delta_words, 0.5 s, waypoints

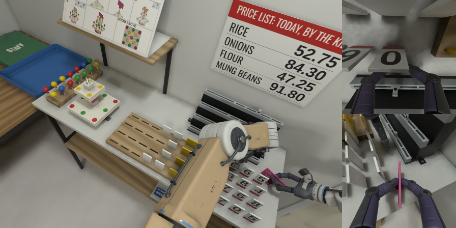R 511 716 280, -42 72 56, 80 0 60, 0, tips 0 -7 145, 0 9 146. L 363 748 377, 7 99 15, -91 0 42, 26, tips 0 22 146, 0 -20 147. Base. Camera 1617, 9 77 63, 99 -12 0

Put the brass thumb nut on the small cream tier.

R left 1 up 30 near 7 tipnear 1 open 1t500511495i500483491 L up 31 near 4 tipaway 0 close 16t500486495i500520492 B500500500
